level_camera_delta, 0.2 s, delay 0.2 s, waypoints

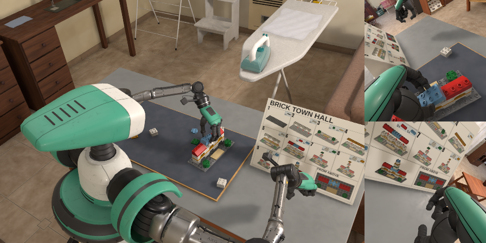R 334 1046 807, 0 100 1, 88 0 48, 19, tips 17 23 106, 17 70 108, 6 43 74, -10 40 66, -21 39 60. L 31 1052 1142, -17 97 -18, -74 0 68, 27, tips 15 -26 124, 23 -68 125, 7 -67 125, -10 -40 64, -21 -39 57. Base. Camera 1148, -5 64 77, 100 8 0

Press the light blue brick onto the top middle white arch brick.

R499500500500500499501t500499500i500501500m500500500r500500500l500500500 L500494498511498491485t501482495i499511497m499511496r500500495l500500498 B500500500
